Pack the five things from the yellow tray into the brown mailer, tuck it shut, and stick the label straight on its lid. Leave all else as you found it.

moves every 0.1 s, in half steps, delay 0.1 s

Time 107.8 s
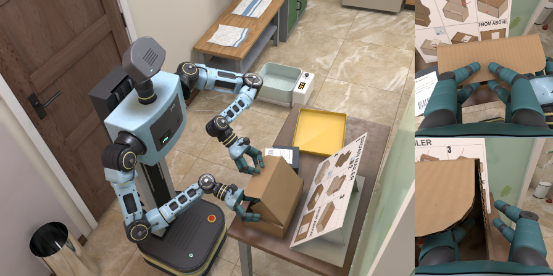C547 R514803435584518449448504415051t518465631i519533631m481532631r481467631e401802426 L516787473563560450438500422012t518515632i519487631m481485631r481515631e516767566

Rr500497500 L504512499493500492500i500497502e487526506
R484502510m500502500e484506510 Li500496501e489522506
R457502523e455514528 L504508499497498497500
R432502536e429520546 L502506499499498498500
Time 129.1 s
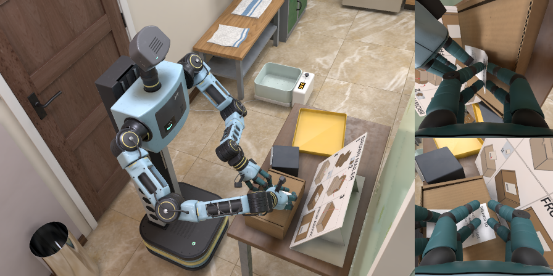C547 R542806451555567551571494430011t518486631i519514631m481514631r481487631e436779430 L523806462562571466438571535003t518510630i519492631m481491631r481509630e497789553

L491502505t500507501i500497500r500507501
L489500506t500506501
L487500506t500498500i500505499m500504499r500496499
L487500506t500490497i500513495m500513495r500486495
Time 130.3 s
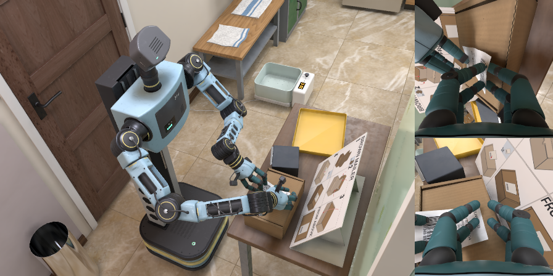C547 R542806451554567551571495430011t518486631i519514631m481514631r481484631e436778430 L519806464562571466438571534000t518511629i519495628m481494628r481508629e497790555

Rr500502500 L472494516i500495502m500495502
Rr500503499 L477496512r500503500
L487498506m500498501r500501500
hold
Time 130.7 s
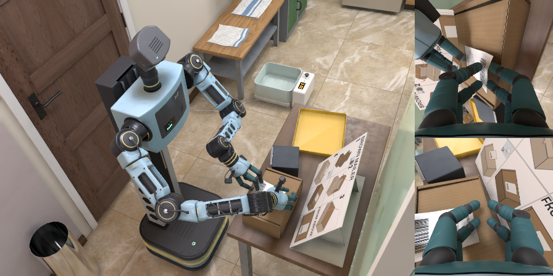C547 R542806451554567551571495430011t518486631i519514631m481514631r481486631e436778430 L514805466562571466438571534009t518515630i519489630m481489630r481512630e496791556

Lt500499500i500501500m500501500r500498500
R500508500 Lt500498500i500502500m500502500
Lr500498500
Li500501500m500501500
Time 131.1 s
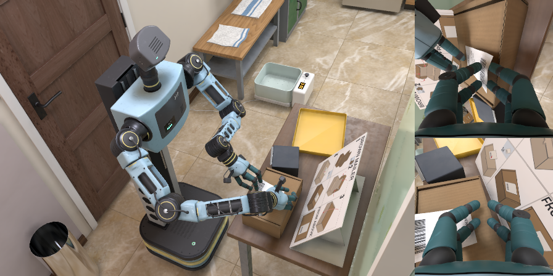C547 R542806452555567551571495430011t518486631i519514631m481514631r481486631e436778430 L514804467562571466438571535009t518514630i519489630m481490630r481511630e496791555

hold
Rr500502500 Li500499500m500499500
L501504502r500501500
Lt500501500
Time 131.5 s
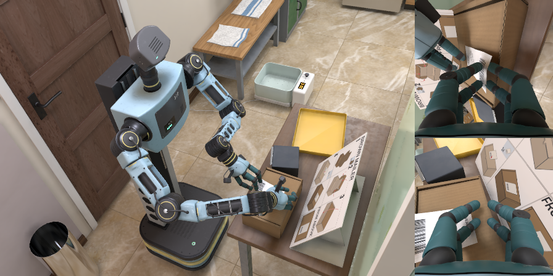C547 R542806452555567551571495430011t518486631i519514631m481514631r481486631e436778430 L514804467562571466438571535007t518513630i519490630m481490630r481510630e496791555

hold
L500502500
Rr500502501 Lm500499501
hold
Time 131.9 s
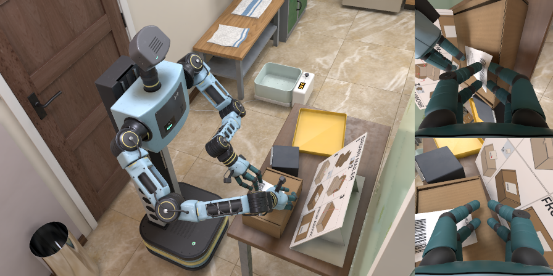C547 R542806452555567551571495430011t518486631i519514631m481514631r481486631e436778430 L514805467562571466438571535009t518514630i519489630m481490630r481511630e496791556

R499498496 Lt500494498i500509497m500509497r500491497
R496480493 Lt500484493i500522488m500523487r500477488
R487470479499502503500 Lt500477487i500533477m500534476r500467477
R474466460499502504500r500500499 Lt500479487i500530477m500533474r500468475
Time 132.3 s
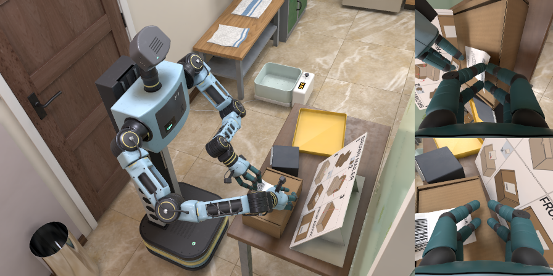C547 R542805451554567550571495430011t518486631i519514631m481514631r481487632e436778430 L514805467562571466438571535000t518508628i519496628m481494629r481505628e496791556

R460476444500504506500r500499499 Lt500481489
R454484431499504509500 Lt500486493i500523485m500526482r500475483
R449490424499504511500r500499500 Lt500488495i500519488m500523486r500479487
R449492422499502511500
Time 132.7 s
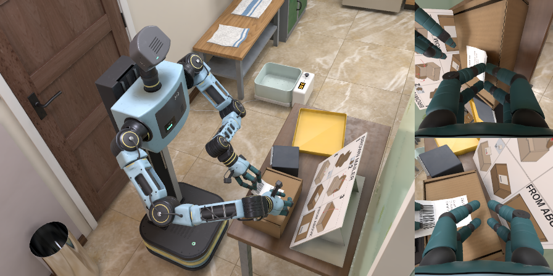C547 R536801441553569549570497428011t518486631i519514631m481514631r481487631e433776426 L514805467562571466438571535000t518507628i519497627m481495628r481505628e496791556

R457494434499502509500 L501490502497502492500
R472498459 L503472503491504484500
L507456502485504473500
L511444501481504468500
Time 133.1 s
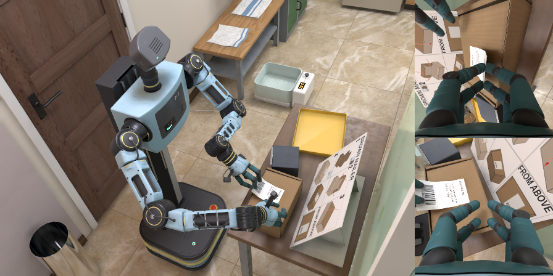C547 R529800431550572548569500428011t518486631i519514631m481514631r481486631e428774422 L514802467565567463442575533000t518507628i519497628m481495629r481505628e496791556

L517442494483504468500
L523444488484502472500
L535454480489500479500m500523485e521478493
Re499494496 L548468473
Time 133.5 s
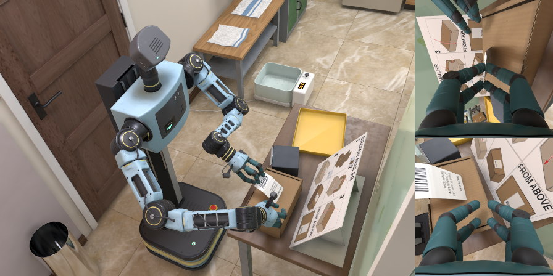C547 R529800431550572548569500428011t518486631i519514631m481514631r481486631e428774422 L518792465574551457457586527000t518507628i519497628m481495629r481505628e499789558

L546482474496500493500
L530490484t500487493i500521486m500525484r500476485
Lt500484491i500525483m500528480r500473482
Lt500485492i500523484m500527481r500474483
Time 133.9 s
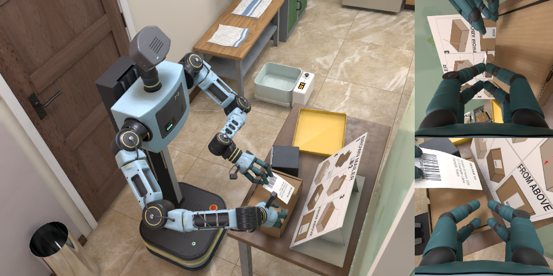C547 R529800431550572548569500428011t518486631i519514631m481514631r481486631e428773421 L525789461576547456460588525000t518507628i519497628m481495629r481505628e502786556

L501502502t500488494i500519487m500523485r500478486
hold
L499504503498500501500
L492514503493498504500
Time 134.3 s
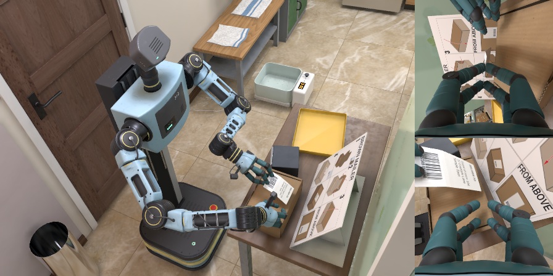C547 R529800431550572548569500428011t518486631i519514631m481514631r481486631e428773421 L525789461576547455460588525000t518507628i519497628m481495629r481505628e502786556

L489528504488498508500
L487540506489498510500
L489544506493498511500
L490544508501498515500
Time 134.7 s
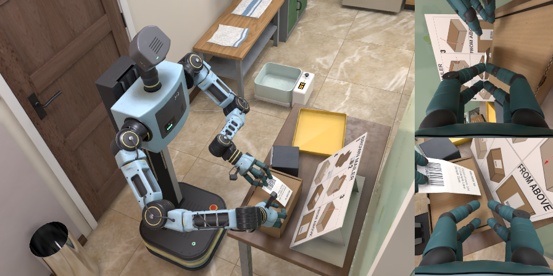C547 R529800431550572548569500428011t518486631i519514631m481514631r481486631e428773421 L523794461575548454456588519000t518507628i519497628m481495629r481505628e500789558

R502500506 L488540508509500520500
R511502526501494497500 L488540508515500525500
R519504551501488496500 L487538506515500527500
R528508571502482493500 L491538505516500528500
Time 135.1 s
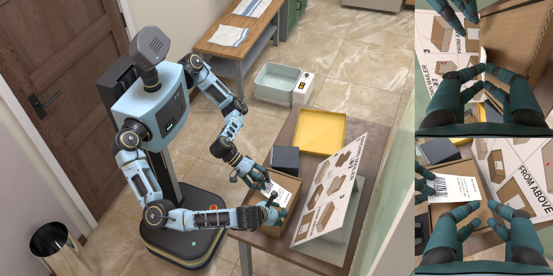C547 R531800434550571549571500430011t518486631i519514631m481514631r481486631e430774422 L522801462568559457445580524000t518507628i519497628m481495629r481505628e498790558

R530508578501480491500 L493536504515500527500
R531508580501480491500 L495526504511500520500
R530510578501482491500
R526514565500484494500
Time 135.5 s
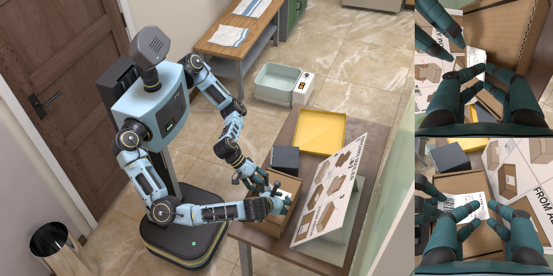C547 R536801447547569555578497438011t518486631i519514631m481514631r481486631e435775427 L521806463560570462436571529000t518507628i519497628m481495629r481505628e497791556

R518520549500488494500
R510528528
R503534516
R500530506
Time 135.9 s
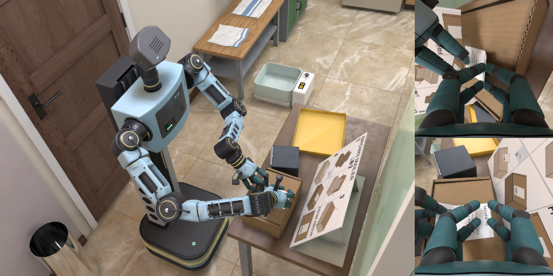C547 R538804453546568558581495442011t518486631i519514631m481514631r481486631e438776430 L521806463560570462436571529000t518507628i519497628m481495629r481505628e497791556

R499520503
R499516503
Rr500498501 Lt500486493i500523485m500527482r500475483
Lt500483490i500526481m500530478r500472479
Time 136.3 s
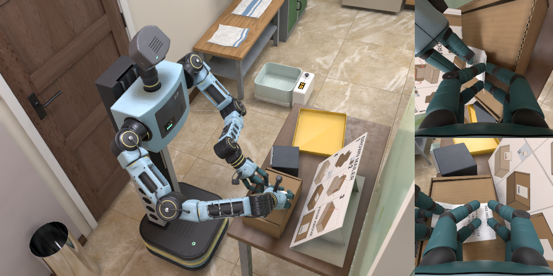C547 R538806453546567558581495442011t518486631i519514631m481514631r481488630e438777430 L521806463560570462436571529000t518507628i519497628m481495629r481505628e497790556

Lt500481489i500529478m500532474r500469476
Rr500497502
hold
Lt500507500i500492502m500498499r500505501
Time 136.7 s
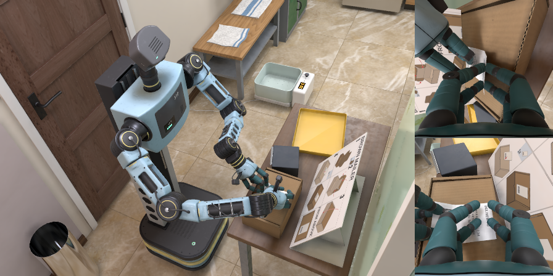C547 R538806453546567558581495442011t518486631i519514631m481514631r481488630e438777430 L521806463560570462436571529000t518507628i519497627m481495628r481505628e497791556

Rr500496502 Lt500511500i500489503m500493499r500512503
Rm500501500 Lt500514500i500488503r500512503
Lt500512499i500488502m500492500r500513503
Rr500495503 Lt500504499i500489501m500490502r500514503
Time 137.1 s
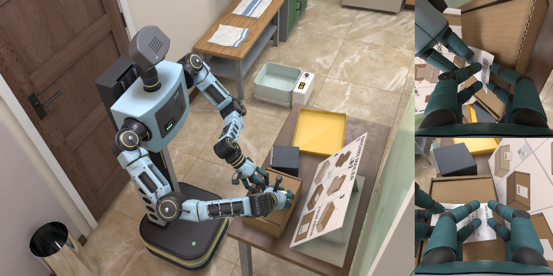C547 R538806453546567558581495442011t518486631i519514631m481514631r481488630e438777430 L521806463560570462436571529018t518520628i519486630m481489628r481516630e497790556

Lt500497500i500493501r500511502
Lt500497500i500497501m500495502r500504501
Rr500494503
Lr500501500
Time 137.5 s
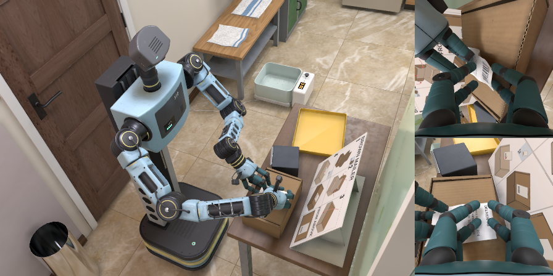C547 R538806453546567558581495442011t518486631i519514631m481514631r481488631e438777430 L520806463560570462436571529024t518519628i519480631m481481630r481521632e497790556

Lr500498500
Rr500493503 Lm500501500r500496500
hold
hold
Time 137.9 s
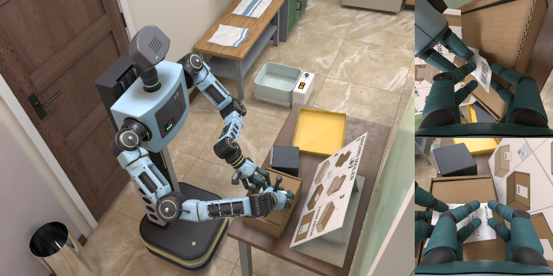C547 R538806453546567558581495442011t518486631i519514631m481514631r481487631e438777430 L520806463560570462436571529022t518518628i519480631m481481630r481519632e497791556

Li500500499r500499499
Rr500492503
L500500500
L499498503t500499499
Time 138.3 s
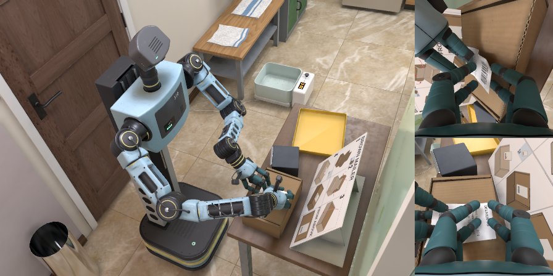C547 R538806453546567558581495442011t518486631i519514631m481514631r481487631e438777430 L520806463560570462436571529022t518518628i519480630m481482630r481517631e497791556

hold
Rr500491503 L497498503
L495498504
hold
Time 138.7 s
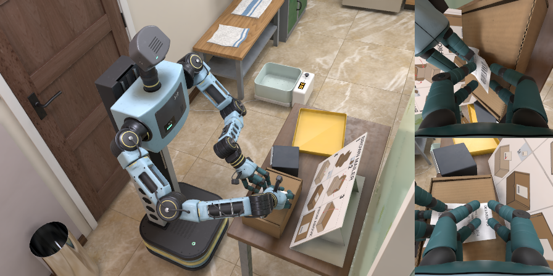C547 R538806453546567558581495442011t518486631i519514631m481514631r481487631e438777430 L520805463560570462436571529021t518517627i519480630m481482630r481517631e497790556

L493500504
hold
L495502504m500499500
Rr500491503 L497504503i500500501m500499501
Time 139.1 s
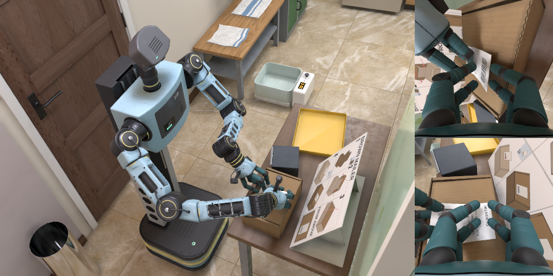C547 R538806453546567558581495442011t518486631i519514631m481514631r481486631e438777430 L519805464560570462436571529021t518517627i519480630m481482630r481517631e497791556

L495502504
L495502504m500499501e505498503
L495502504
hold
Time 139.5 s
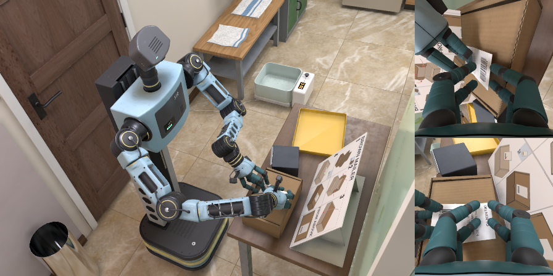C547 R538806453546567558581495442011t518486631i519514631m481514631r481486631e438777430 L518805464560570462436571529021t518517627i519480631m481480631r481517631e497791557

hold
L498502501
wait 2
Rr500490503 L499502503
L497502503
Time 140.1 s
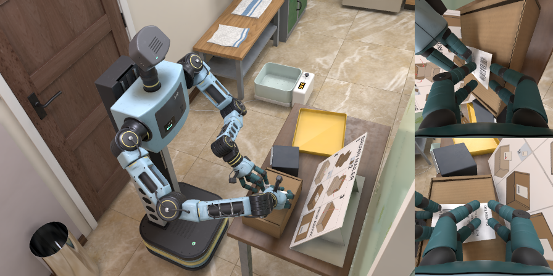C547 R538806453546567558581495442011t518486631i519514631m481514631r481486631e438777430 L518805464560570462436571529021t518517627i519480631m481480631r481517631e497791557

L495504504
L495504504
L493502504
L491502505
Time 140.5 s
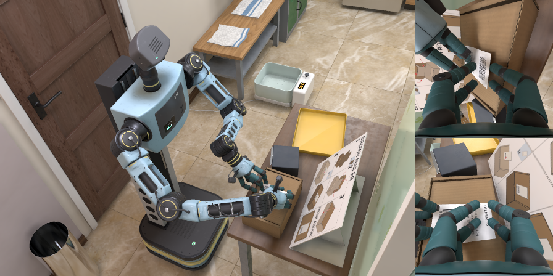C547 R538806453546567558581495442011t518486631i519514631m481514631r481486631e438777430 L517805465560570462436571529021t518517627i519480631m481480631r481517631e497791557

L487502506
L484502509
L479500513
L477498514
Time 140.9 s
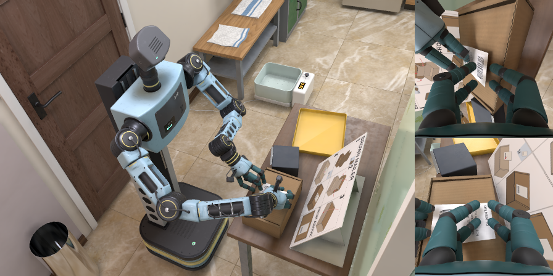C547 R538806453546567558581495442011t518486631i519514631m481514631r481486631e438777430 L515805466560570462436571529021t518517627i519480631m481480631r481517631e496792558

Rr500490504 L482498510
hold
L497502503
hold
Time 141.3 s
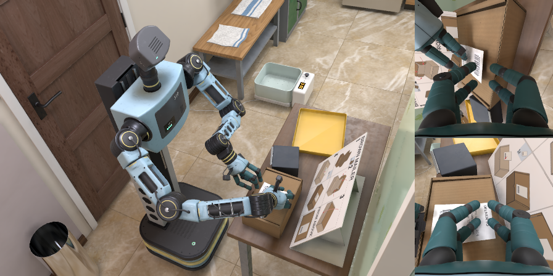C547 R538806453546567558581495442011t518486631i519514631m481514631r481486631e438777430 L512804468560570462436571529021t518517627i519480631m481480631r481517631e496792558

hold
R499492503497508505500 L499490522t500511504i500492500m500491500r500511500
R494474508497514509500r500489503 L499478542t500516504i500487500m500487500r500516500
R466472530495514510500 L507468565m500488500
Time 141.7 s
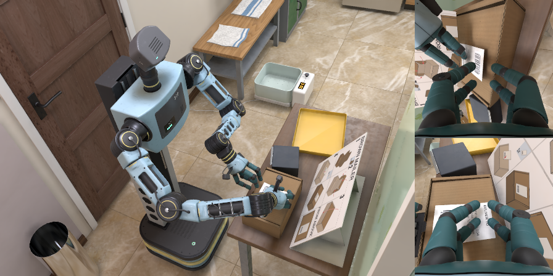C547 R538806453546569557580496441011t518486631i519514631m481514631r481483633e438777430 L512804469560570462436571529030t518523629i519477631m481477631r481522631e496793559

R436484553492508509500r500502499e448510471 L518464578500500500500r500508500
R438512548r500507497 L529462587
R460532530r500508497 L539464590e529490575
R485532511 L544466593e527486580
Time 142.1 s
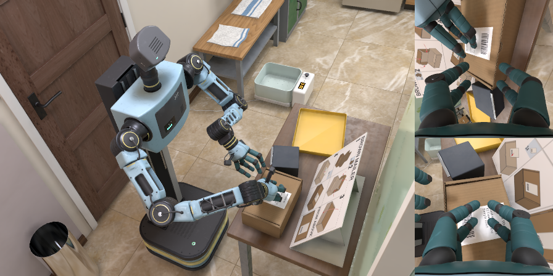C547 R530805460545573552577497437011t518486631i519514631m481514631r481483632e430779426 L516797483559570461435571529050t518533631i519467631m481467631r481533631e500793571

R495518504r500503499 L542468589
R497490503 L528476564
R493472504
R477470512r500501500 L506496513
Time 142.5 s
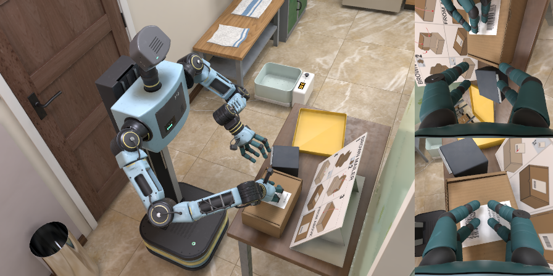C547 R529806461545573552577497437011t518486631i519514631m481514631r481485631e430780426 L521792494559570461435571529050t518533631i519467631m481467631r481533631e502791580

R461486522
R463514521
R477532514
R491532505
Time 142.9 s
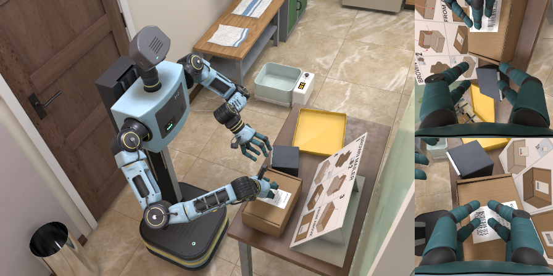C547 R525804463545573552577497437011t518486631i519514631m481514631r481486631e426780425 L522792495560570461435571529050t518533631i519467631m481467631r481533631e503791581

R496522501
hold
Rm500499500
Rm500499500
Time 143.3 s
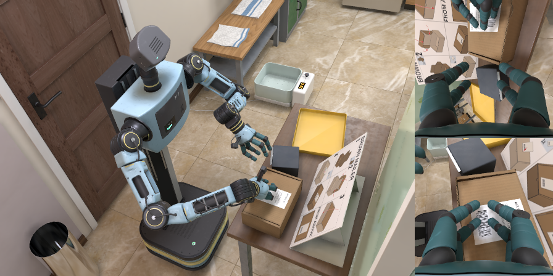C547 R524807463545572552577497437011t518486631i519514631m481515631r481487631e425781425 L522792495560570462435571529050t518533631i519467631m481467631r481533631e503791581

Rr500499500
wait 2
R498494501m500498500
R497482497
R487480479
R479488463m500500501
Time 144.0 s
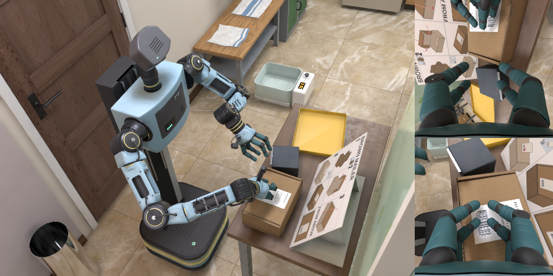C547 R524805463545573552578497437011t518486631i519514631m481513631r481486631e425781425 L522792495560571462435571529050t518533631i519467631m481467631r481533631e503791581

R480508465m500501500
R487522479
R494522494
R497514499
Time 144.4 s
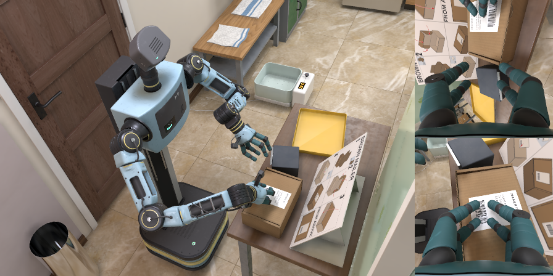C547 R521806458545573552578497437011t518486631i519514631m481514631r481486631e422780423 L522792495560570462435571529050t518533631i519467631m481467631r481533631e503791581

R498496501
R503484497
R527476485
R554476472
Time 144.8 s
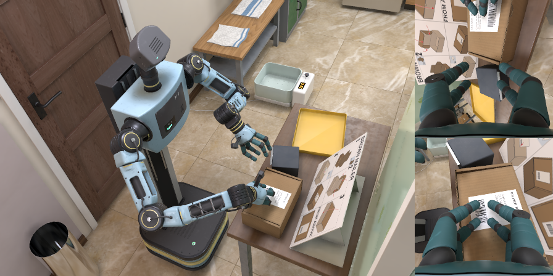C547 R522805457545573552578497437011t518486631i519514631m481514631r481486631e422781423 L522792495560571462435571529050t518533631i519467631m481467631r481533631e503791581

R573490461
R577504459
R555518469
R528524484
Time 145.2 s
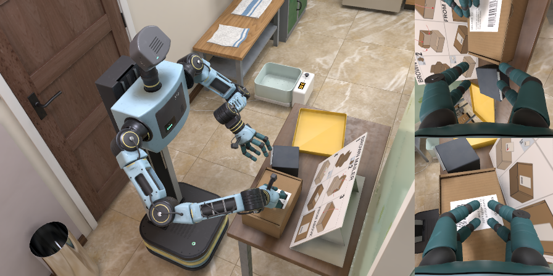C547 R533804451544573553578498437011t518486631i519514631m481514631r481486631e432777426 L522792495560570462435571529050t518533631i519467631m481467631r481533631e503791581

R511522494
R502514499
R500498500
R501488504
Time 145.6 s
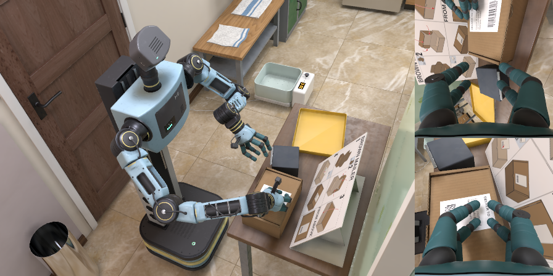C547 R535806450545572552578497437011t518486631i519514631m481514631r481486631e435777428 L522792495560570462436571529050t518533631i519467631m481467631r481533631e503791581

R511480521
R520478542
R528490558
R532504563
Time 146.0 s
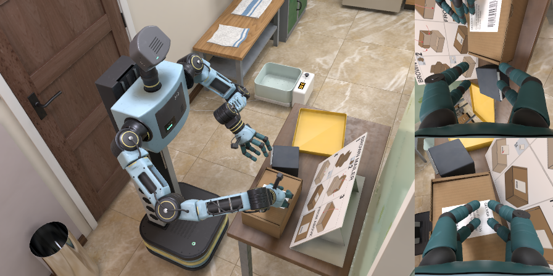C547 R538803454545573552578497437011t518486631i519514631m481514631r481486631e437776428 L522792495560570462435571529050t518533631i519467631m481467631r481533631e503791581

R524518547
R513526525
R503522509
hold
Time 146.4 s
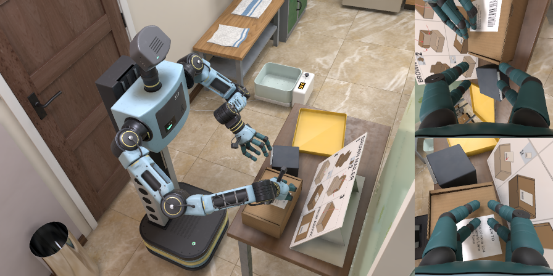C547 R542806461545573552578498437011t518486631i519514631m481514631r481486631e441776432 L522792495560570462435571529050t518533631i519467631m481467631r481533631e503791581

R498498501
R494488502
R472480516e477502480
R443478532e454510469
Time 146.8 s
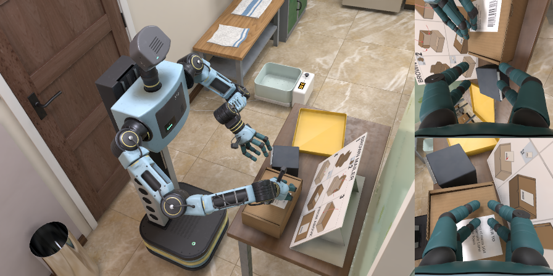C547 R541805461545573552578497437011t518486631i519514631m481514631r481486631e441777433 L522792495560571462435571529050t518533631i519467631m481467631r481533631e503791581

R422490543
R418506544
R440520535
R466528520
